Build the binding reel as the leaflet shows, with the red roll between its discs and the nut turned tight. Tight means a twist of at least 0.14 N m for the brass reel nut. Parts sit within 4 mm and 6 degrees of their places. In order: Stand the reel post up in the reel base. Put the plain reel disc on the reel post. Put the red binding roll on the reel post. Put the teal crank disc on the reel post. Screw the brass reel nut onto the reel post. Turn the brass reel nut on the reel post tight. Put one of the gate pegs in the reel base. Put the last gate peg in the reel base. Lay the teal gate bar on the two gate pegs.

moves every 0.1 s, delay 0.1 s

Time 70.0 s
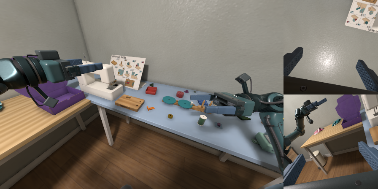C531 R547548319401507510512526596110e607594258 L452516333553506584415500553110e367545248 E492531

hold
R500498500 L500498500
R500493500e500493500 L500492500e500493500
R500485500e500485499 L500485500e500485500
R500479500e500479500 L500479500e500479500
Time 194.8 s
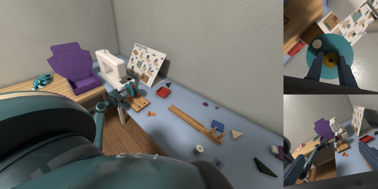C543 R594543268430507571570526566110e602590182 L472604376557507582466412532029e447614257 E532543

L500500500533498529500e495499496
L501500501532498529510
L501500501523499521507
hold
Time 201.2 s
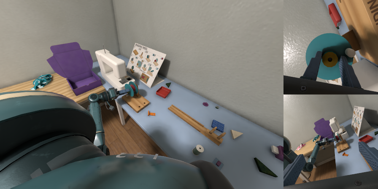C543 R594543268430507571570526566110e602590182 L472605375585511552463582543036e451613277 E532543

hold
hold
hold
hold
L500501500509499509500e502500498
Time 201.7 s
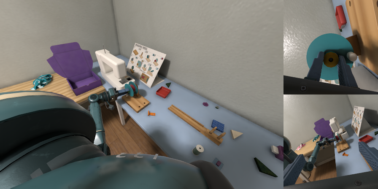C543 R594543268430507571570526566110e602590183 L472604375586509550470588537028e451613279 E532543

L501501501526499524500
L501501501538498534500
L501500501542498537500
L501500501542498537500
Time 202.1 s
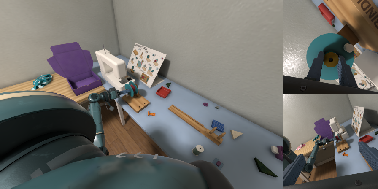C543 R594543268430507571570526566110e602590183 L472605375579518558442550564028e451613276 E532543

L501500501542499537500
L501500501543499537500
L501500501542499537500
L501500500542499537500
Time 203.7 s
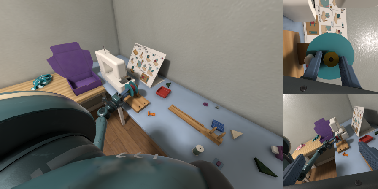C543 R594543268430507571570526566110e602589182 L472604376556490582516404477036e448614256 E532543

L499501499471501475500e491499499
L499500499468501471500e503500502
L500499500467502470500e512501506
L500500500465502468500
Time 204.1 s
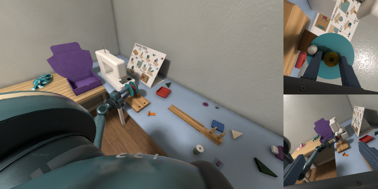C543 R594543268430507571570526566110e602590183 L472604375556503583479404518036e445614256 E532543

L500501500462501466500
L500500500459501463500
L500500501458502462500
L501500500458502462500e505500524
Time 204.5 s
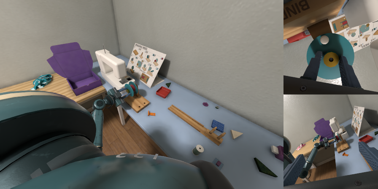C543 R594543268430507571570526566110e602590182 L472604375563517575440449562036e449614261 E532543

L500500500457502462500
L501500500458502463500
L500500500458501463500
L500500500458501463500
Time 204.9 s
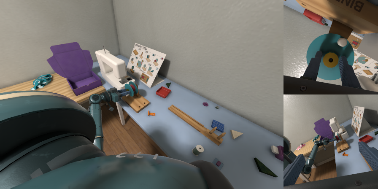C543 R594543268430507571570526566110e602590182 L472605375577520561436531570036e450614271 E532543

L500500500458502462500
L500500500465502469500
L500500500480501483500
hold
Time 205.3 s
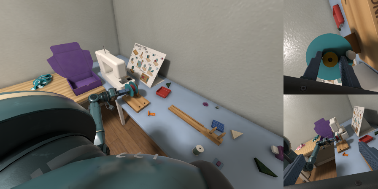C543 R594543268430507571570526566110e602590182 L472605375586510551468587538036e451613278 E532543

hold
L500500500500500500464
hold
hold
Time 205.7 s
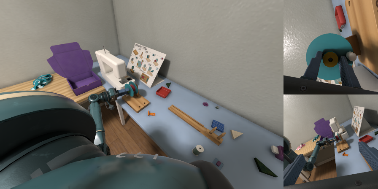C543 R594543268430507571570526566110e602590182 L472605375586509550469588537031e451613279 E532543

hold
L500501500501499501500
L501500501514499513500
L501500501530499528500
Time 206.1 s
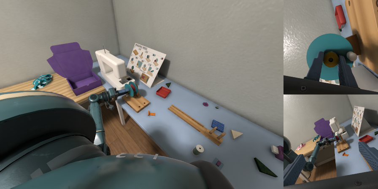C543 R594543268430507571570526566110e602590183 L472604375585510551467586539029e451613278 E532543

L501500501539498535500
L501500501542498537500
L501500501543499537500e502502481
L501500501542499536500
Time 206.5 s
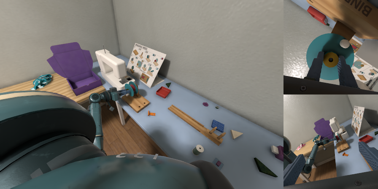C543 R594543268430507571570526566110e602590183 L472604376577521561436535568029e449614273 E532543

L501500500542499536500
L501499500543499538500
L501499500542499538500
L501500500542499537500
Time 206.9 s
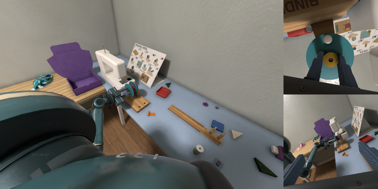C543 R594543268430507571570526566110e602590182 L472604376562517577442445559029e450614263 E532543

L501500501539499534500e486499485
L500500501535499532500
L500500501534499531500
L501500501533499530500
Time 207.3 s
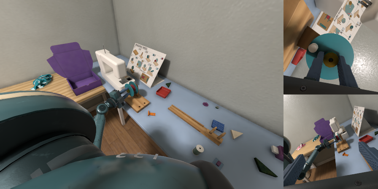C543 R594543268430507571570526566110e602590183 L472604376556504583476405521029e445614256 E532543

L501500500532498529510
L501500501522499520507
L501500501510500509500
L500500500
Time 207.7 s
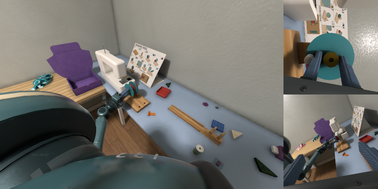C543 R594543268430507571570526566110e602590182 L472604376556490582515404478036e446614256 E532543

hold
L499500500490500491500
L499501499477501480500e489499498
L499501499470501473500e495500499
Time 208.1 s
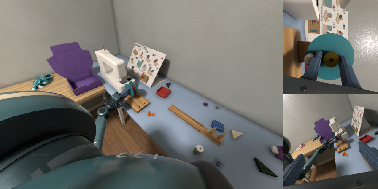C543 R594543268430507571570526566110e602590182 L472604376556493583508401486036e445614256 E532543

L500500500468501471500e507501503
L500499500467501470500e513501507
L500500500464502467500
L500500500460502464500
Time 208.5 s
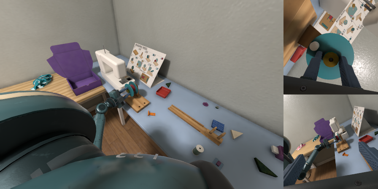C543 R594543268430507571570526566110e602590182 L472604376557508582466412532036e447614257 E532543

L500500500458502463500
L500500500457502462500
L500501500458501462500e506500523
L501500500457501462500
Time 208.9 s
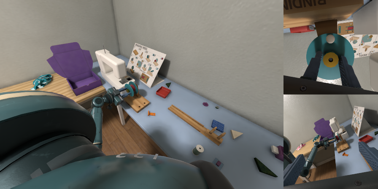C543 R594543268430507571570526566110e602590182 L472604376568520571434475571036e448614265 E532543

L501500500457502462500
L500500500458502463500
L500500500459501463500
L500499500458501463500
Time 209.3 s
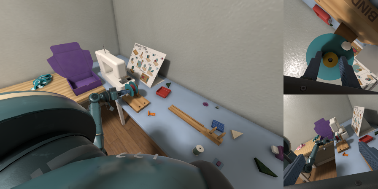C543 R594543268430507571570526566110e602590182 L472604375581517557444555562036e450613274 E532543

L500500500469501472500
L500500500486501487500
hold
hold
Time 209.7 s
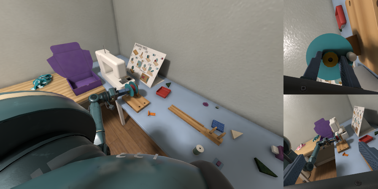C543 R594543268430507571570526566110e602590182 L472604375586509550470588537036e451613278 E532543

L500500500500500501464
hold
hold
hold
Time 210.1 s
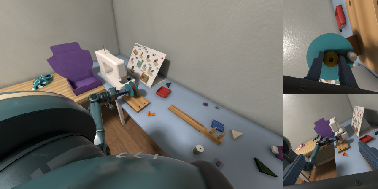C543 R594543268430507571570526566110e602590182 L472604375586509550469588537029e451613279 E532543

hold
L500501501504500503500
L501500501509499508500
L502500501513499512500
L502500501514499513500
